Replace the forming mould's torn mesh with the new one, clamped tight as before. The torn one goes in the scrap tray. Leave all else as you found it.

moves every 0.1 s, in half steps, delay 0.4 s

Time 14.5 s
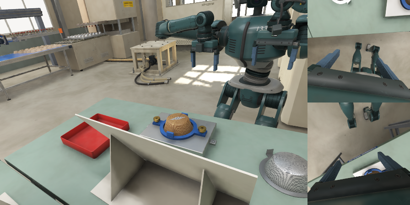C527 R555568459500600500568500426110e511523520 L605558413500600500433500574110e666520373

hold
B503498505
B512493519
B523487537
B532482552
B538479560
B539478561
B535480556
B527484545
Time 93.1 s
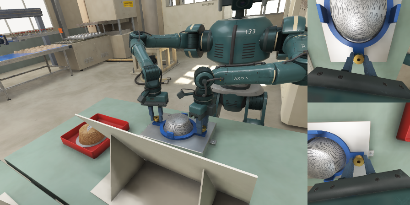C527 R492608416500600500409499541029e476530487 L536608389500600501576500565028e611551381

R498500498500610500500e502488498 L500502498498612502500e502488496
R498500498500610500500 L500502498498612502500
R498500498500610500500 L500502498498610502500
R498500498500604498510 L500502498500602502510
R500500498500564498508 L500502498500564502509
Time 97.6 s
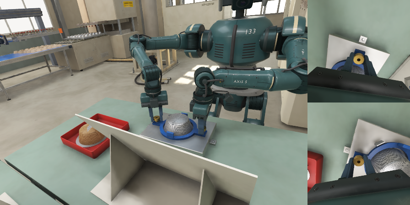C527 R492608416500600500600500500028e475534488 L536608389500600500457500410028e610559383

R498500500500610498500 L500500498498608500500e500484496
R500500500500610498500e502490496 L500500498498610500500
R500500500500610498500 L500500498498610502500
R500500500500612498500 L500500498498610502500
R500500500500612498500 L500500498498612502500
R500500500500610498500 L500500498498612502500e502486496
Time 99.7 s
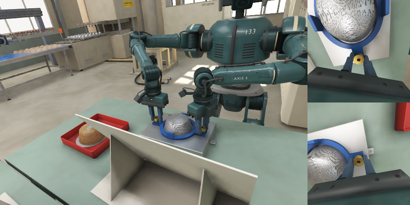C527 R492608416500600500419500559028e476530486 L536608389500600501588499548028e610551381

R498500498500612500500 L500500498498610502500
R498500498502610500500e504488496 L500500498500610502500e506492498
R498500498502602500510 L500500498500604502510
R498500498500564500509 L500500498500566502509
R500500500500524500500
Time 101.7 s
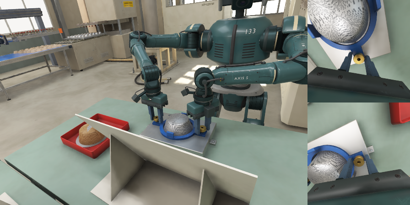C527 R492608416500600500417500555037e476530486 L536608389500600500586500552037e611550381

R498500500498390500500 L500500500500390500500
R500500500498390500500e500500500 L500500500502390500500
R500500500500390502500 L500500500502390500500
R500500500500390502500 L500500502502390500500e500502500
R500502500500390500500 L500500500500390500500
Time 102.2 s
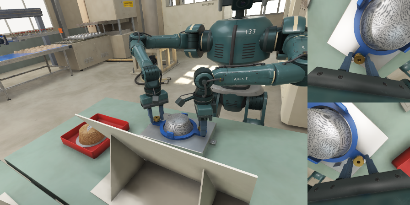C527 R492608416500600500410500456037e476531487 L536609389500600500498500600037e610552381

R500500500500390500500 L500500498500388498500
R500500500500388500500 L500500500502390498500
R500500500498388500500e500500500 L500500500502390500500
R500500500498390500500 L500500500500390500500
R500498500500390502500 L500500500500390500500e498506502
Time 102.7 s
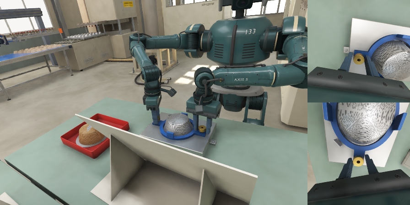C527 R492608416500600500493500400037e476532487 L536608389500600500413500549037e611554381

R500500500500398502500 L500500502500396500500
R500500500500436500500 L500500500500436500500
R500500500500476500500 L500500500500478500500
hold
R500500500500500500463 L500500500500500500463
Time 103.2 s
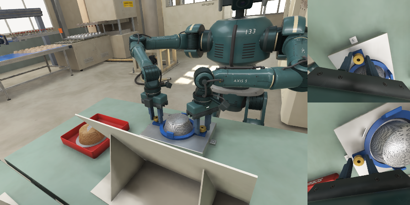C527 R492608416500600500582500443037e476533487 L536608389500600500413500450037e610557382

hold
hold
R500500500500502500500
R500500500500510500500 L498500498500508502500
R500500500500546500500 L500500500500546502500
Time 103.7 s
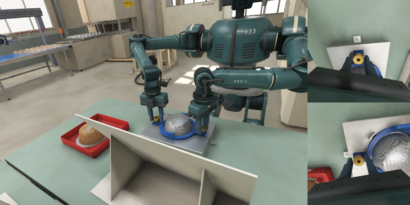C527 R492608416500600500592500460032e475534487 L536609389501600500424500435030e610557382

R500500500500586500500 L500500500500588500500e502486496
R500500500500606498500 L500500500498608500500
R500500500500610498500e502490496 L500500500498610502500
R500500500500612498500 L500500500498610502500
R500500500500612498500 L500500500500610502500
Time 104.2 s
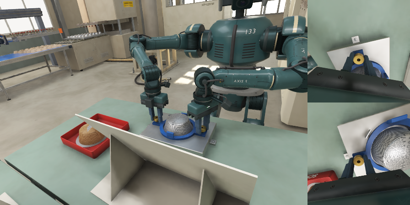C527 R492608416500600500579500439028e475534488 L536609389500600500411500454029e611557382

R500500500500610498500 L500502500500610502500
R500500498500610500500 L500502500500612502500e504488496
R500500498500610500500 L500502500500612502500
R500500498500610498500e502492496 L502502500500610502500
R500502498500610498500 L502502498500610502500
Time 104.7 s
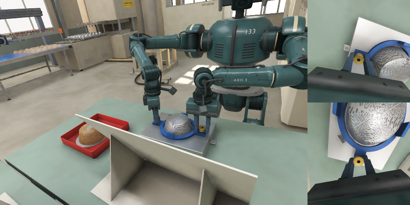C527 R492608416500600500488500401028e476532487 L536609389500600500415500553029e610555382

R500502498502612500500 L502502498498610500500
R500500498502612498500 L502502498498610500500e502490498
R500502498500610498500 L502502498498610500500
R500502498500610498500 L502502498498610500500
R498500498500610498500e502492496 L502502498498610500500
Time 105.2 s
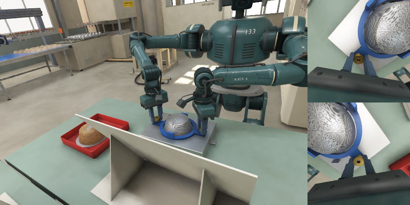C527 R492608416500600500413500451028e476531487 L536609389500600500493500600029e610552381

R498502498500610498500 L502502498498610502500
R498502498500612498500 L502502498498612502500e500492498
R498502498500612498500 L502502496498612502500
R498502498500610498500 L500502496498610502500
R498502498500610498500e502490496 L500502496498610502500e502492496
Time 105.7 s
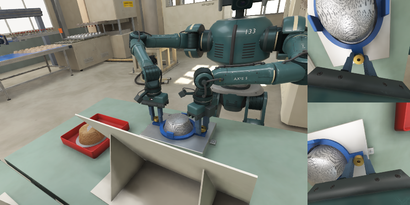C527 R492608416500600500419500559028e476530487 L536609389500600501588499548029e610551381

R498502498500612498500 L500502498498610502500
R498502498500612500500 L500502498498610502500
R498502498500602500510 L500502498500602502510
R498502498500564500509 L500502498500564502508
L500500498500524502500
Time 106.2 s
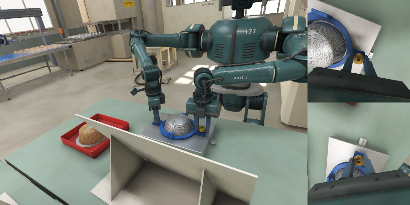C527 R492608416500600500500500600028e477528486 L536609389501600501590500457029e610549381

hold
R500498502500500500500
hold
R500500500
hold
